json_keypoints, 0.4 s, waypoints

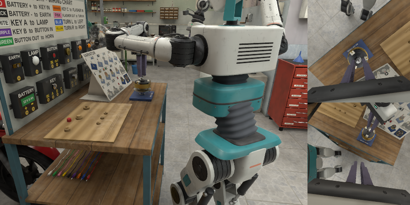R 422 -27 1089, 7 29 -96, 97 -23 0, 14. L 529 201 963, 0 0 -100, -48 87 0, 27. Base. Camera -633 664 1264, 85 -40 -36, -42 -91 1
{"right": {"points": [413.6, -60.8, 1203.7, 405.9, -22.6, 1088.9, 438.6, -30.4, 1089.0]}, "left": {"points": [528.5, 201.1, 1083.5, 517.3, 222.0, 963.5, 540.3, 180.5, 963.5]}, "base": [0.0, 0.0, 0.000]}

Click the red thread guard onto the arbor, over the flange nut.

{"right": {"points": [413.2, -60.5, 1203.7, 405.5, -22.4, 1089.0, 438.2, -30.2, 1089.1]}, "left": {"points": [493.0, 278.8, 1093.1, 477.7, 299.0, 973.1, 509.0, 258.2, 973.2]}}
